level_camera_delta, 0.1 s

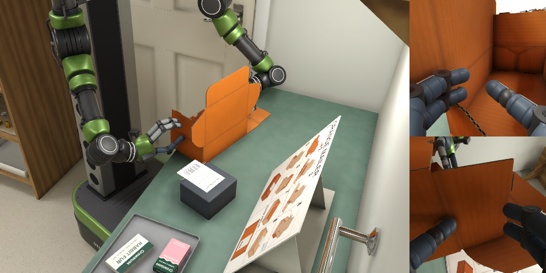R -64 803 1024, 87 -22 44, -15 -97 -17, 50, tips 0 -32 145, 12 35 146, -12 35 146. L 126 825 1180, -35 5 -94, -92 16 35, 18, tips 0 17 145, 12 -17 146, -12 -18 146. Base. Camera 908, 1 62 78, 100 -2 0

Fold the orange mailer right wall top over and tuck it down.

R504506503495500505509t500492501i500500500m500500500 L498507501500500501501t500500500i500500500m500501500 B500500500
